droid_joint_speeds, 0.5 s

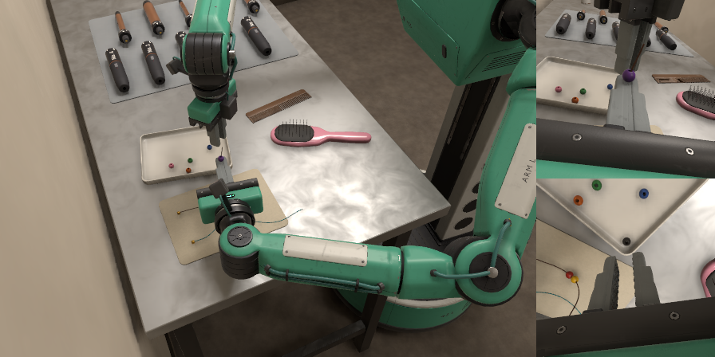R joints 85 11 -90 81 -95 89 -67, 617 30 95, 0 -3 -100, -69 -73 2, 15. L joints 46 39 -51 78 143 -68 92, 632 127 113, -9 -99 -6, -100 9 1, 0. Torso joints 643. Base. Camera 717 741 789, -18 -62 -76, -95 31 -3

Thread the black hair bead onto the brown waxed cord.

[-0.15, 0.02, -0.05, -0.04, -0.09, -0.15, 0.20, 0.86, 0.00, 0.00, 0.00, 0.00, 0.00, 0.00, 0.00, 1.00, 0.000, 0.000, 0.000, 0.000]
